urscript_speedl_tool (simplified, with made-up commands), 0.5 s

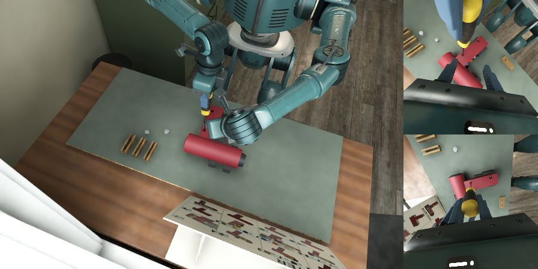R 35 616 505, 0 100 0, 35 0 94, 28. L 75 670 458, -17 79 59, 96 0 27, 60. Base. Camera 839, 3 85 53, 100 -3 0

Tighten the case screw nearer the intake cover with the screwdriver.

right: speedl(in_tool([-0.001, -0.002, -0.025, -0.01, 0.00, -0.21]), a=5)
right: rq_move(212)
left: speedl(in_tool([0.000, 0.000, 0.000, 0.00, 0.00, 0.00]), a=5)
left: rq_move(117)
set_base([0.000, 0.000, 0.000])
